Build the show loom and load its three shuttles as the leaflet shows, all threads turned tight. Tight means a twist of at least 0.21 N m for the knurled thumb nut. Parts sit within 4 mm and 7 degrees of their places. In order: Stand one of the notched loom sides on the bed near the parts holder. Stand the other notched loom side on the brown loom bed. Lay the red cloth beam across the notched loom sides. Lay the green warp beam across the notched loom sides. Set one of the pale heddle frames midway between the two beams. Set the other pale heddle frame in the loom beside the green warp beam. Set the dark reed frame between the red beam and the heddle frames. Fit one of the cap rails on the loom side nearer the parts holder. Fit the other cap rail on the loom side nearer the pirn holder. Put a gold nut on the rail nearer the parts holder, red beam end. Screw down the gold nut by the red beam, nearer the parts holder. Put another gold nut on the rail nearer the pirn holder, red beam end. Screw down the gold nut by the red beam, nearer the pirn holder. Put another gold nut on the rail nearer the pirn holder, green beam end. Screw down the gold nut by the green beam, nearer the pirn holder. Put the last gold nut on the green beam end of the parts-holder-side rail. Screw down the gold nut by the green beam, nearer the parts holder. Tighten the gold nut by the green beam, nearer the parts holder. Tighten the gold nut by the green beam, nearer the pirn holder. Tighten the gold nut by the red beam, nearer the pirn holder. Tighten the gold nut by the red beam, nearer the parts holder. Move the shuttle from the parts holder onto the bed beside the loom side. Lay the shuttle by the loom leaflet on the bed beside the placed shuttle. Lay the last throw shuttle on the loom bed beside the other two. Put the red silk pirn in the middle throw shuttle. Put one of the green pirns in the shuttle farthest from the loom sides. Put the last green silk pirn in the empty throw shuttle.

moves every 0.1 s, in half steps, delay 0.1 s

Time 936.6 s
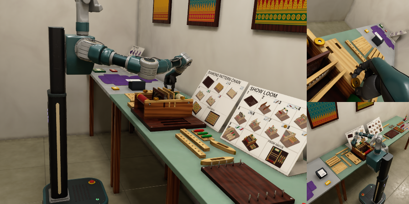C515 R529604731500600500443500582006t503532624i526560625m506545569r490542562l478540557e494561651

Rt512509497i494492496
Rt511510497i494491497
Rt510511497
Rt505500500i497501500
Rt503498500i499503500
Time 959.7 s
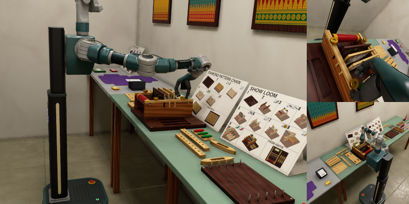C515 R545603685500600500420500560038t515520624i523573625m506573625r490540566l478539559e492556644

R496498502
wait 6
Rt500504500i500497500m500497500
Rt500505500i500496500m500495500
Rt500505500i500496500
Rt500504500i500496500m500495500
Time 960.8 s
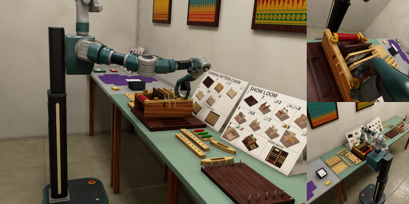C515 R545604685500600500420500560032t515523624i523571625m506571625r490540566l478539559e492557644

Rt500504500i500496500m500495500
R494498502t500499500i500496500m500495500
Rt500499500i500496500m500495500
Ri500496500m500495500
Ri500496500m500498500
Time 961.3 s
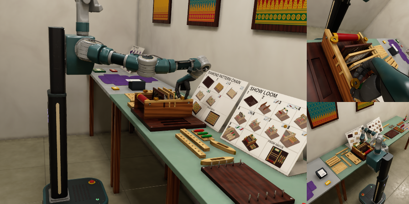C515 R545604686500600500420500560025t515525625i523565625m506563625r490540566l478539559e492557644

Ri500496500m500501500
Ri500496500
Rt501511498i500497499m500494498r500500499
Rt502522494i499492497m500489496r500500497l501500497
hold
R498498501500502500500t502523493i498491497m499489496r500500497
R496498502500510500500t502524492i498490496m499488495r500500497l501501497
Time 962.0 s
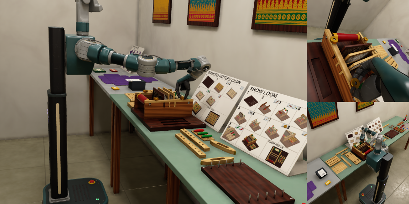C515 R545604686500600500420500560020t515527624i524561625m507561625r490540564l479539557e492557644

R496498502500518500500
R496498502500522500500t503524492i498489496r500500497
R498498501500522500500t504525491m500487494r500501497l500500498e490498482
R496498502499522498500t505528490i497487495m499486493l500500498
R498498501499524498500t506531488i497486494m499484492r500501498l500500498
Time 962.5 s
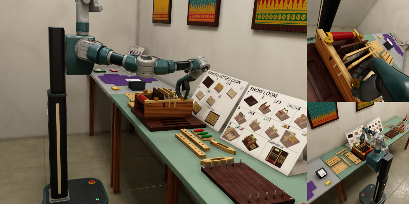C515 R545604686500600500429500571018t513528624i524560625m506561625r490540559l479540554e491557640

R498498501502524499500t507531488r500501498l500501498
R498498501502522499500t509531488
R499498503500522500500m499483492r499501499
R499498503500522500500
R499498503500516500500t511531488r500501499l500501500
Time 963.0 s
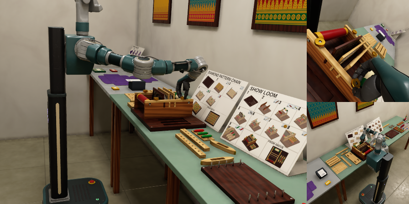C515 R545604685500600500444500583017t510528624i525559624m506562625r490541557l478541551e488558635

R499498503499510498500
R499498503499508498500
R498498501500510500500t513530488r500501500
R498498501500510500500
R498498501500508500500
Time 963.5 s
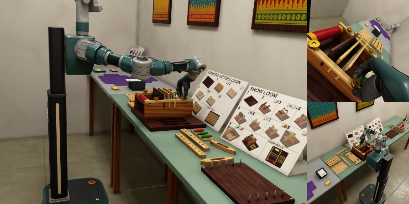C515 R545604686500600500453500588017t510529624i525560624m506562625r490542556l478542551e486558632

R499498503499508498500
R499498503500510500500t514530488i496485494
R498498501500510500500
R498498501500508500500
R498498501499508498500
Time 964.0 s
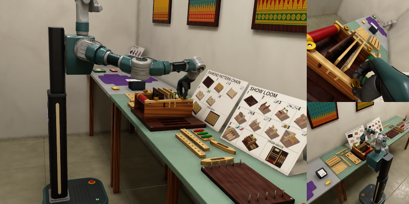C515 R545604686500600500459500591017t511528624i524561625m506561625r490543556l478542551e485558631

R496498502499508498500
R496498500500510500500t514531487i497484493
R496498502500510500500
R496498502500508500500
R496498502500508500500
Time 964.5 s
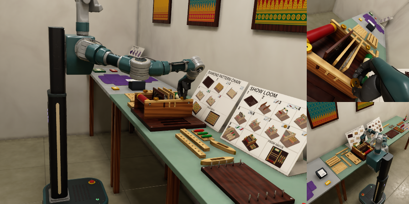C515 R545604686500600500465500594017t512528624i525560624m506560625r490543556l478542551e484558629

R498498501500510500500t515531487i496484493
R498498501500510500500
R496498502500510500500
R496498502500508500500
R496496502499508498500t516531487i496483493
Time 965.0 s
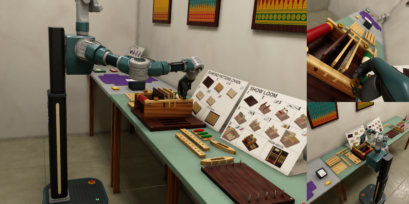C515 R545604686500600500471500596017t512528624i524561624m506560625r490543556l478542551e483558627

R496498502500500500500
hold
Rt517532487
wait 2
Rt515531488i497484494m500486493
Rt509515496i498492498m500493497
Rt500499500i500500499m499500500
Ri500501500m499501500
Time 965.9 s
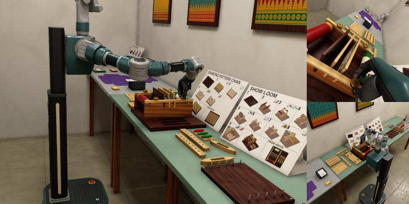C515 R546604686500600500471500596018t512528624i524561625m506560625r490543556l478542551e483559627

Rt501499500i500502500m500502500
Rt502499500i500502500m500502500
Rt501497500i500503500m500503500
Rt502493500i500509501m500511500r500498504l500500502
Rt502494500r500499503l501498505
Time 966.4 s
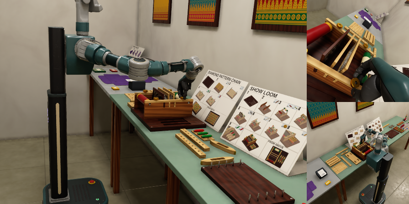C515 R545604686500600500472500596026t512524624i524565625m505564625r490543556l478542551e483559627

Rt502497500i500506500m501507500r500497504l500499503
Rr500499505l501498505
Rt501501500i500501500
Rr500501503
R496488502r500500502l500500502
